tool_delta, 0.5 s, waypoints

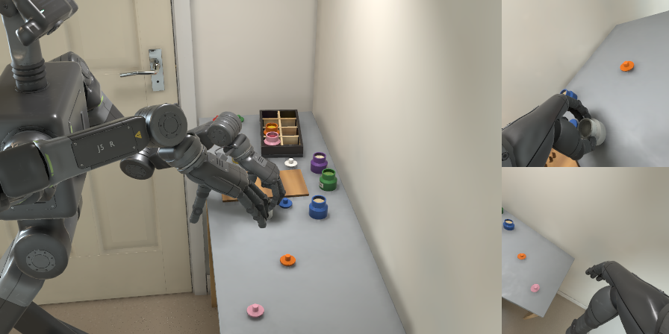R -47 692 938, 0 100 0, 100 0 7, 96, tips 15 -12 123, 21 106 124, 4 106 125, -13 107 122, -28 104 102. L 25 985 1394, 0 100 0, -96 0 27, 31, tips 15 -24 124, 24 -69 125, 6 -70 125, -10 -40 62, -21 -40 56. Base. Camera 1030, 0 53 85, 100 1 0

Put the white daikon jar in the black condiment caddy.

R500500500 L500500477500500500485t502483495i499509498m500510497r500500496l500499496 B500500500
